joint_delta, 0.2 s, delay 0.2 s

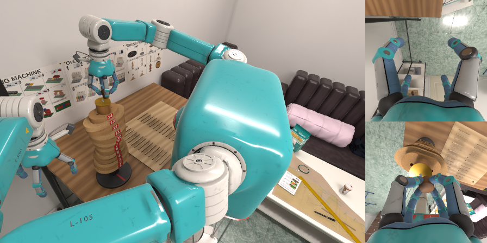R joints 94 29 -63 84 96 -101 -152, 452 -39 503, -1 1 -100, -69 -72 0, 24, tips 0 -17 122, 18 0 122, 0 20 123, -19 0 122. L joints 73 66 -64 110 -88 91 -91, 435 265 417, 2 0 -100, -88 -48 -1, 107, tips 0 60 123, 60 0 123, 0 -60 123, -61 0 123. Torso joints 628. Base. Camera 58 477 917, 13 -75 -65, -95 -28 13

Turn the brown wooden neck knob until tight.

R509476497463495500488485t500527481i463500471m500460468r538500470 L500500500500500500500499t500500500i500500500m500500500r500500500 B500500500
